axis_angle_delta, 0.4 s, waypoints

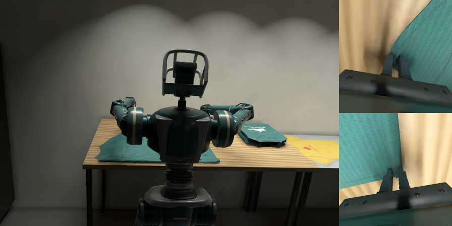R 532 -238 15, 1 1 -100, 100 1 1, 14. L 645 265 14, 1 1 -100, -100 -1 -1, 14. Base. Camera -1221 193 695, 95 -11 -28, -9 -99 7

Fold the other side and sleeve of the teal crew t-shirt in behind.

right position: -0.3 0.0 -0.2; rotation: -0.80 0.60 0.01 0.2; gripper: 0.7
left position: -0.4 0.0 -0.3; rotation: -0.99 0.05 0.14 0.5; gripper: 0.7
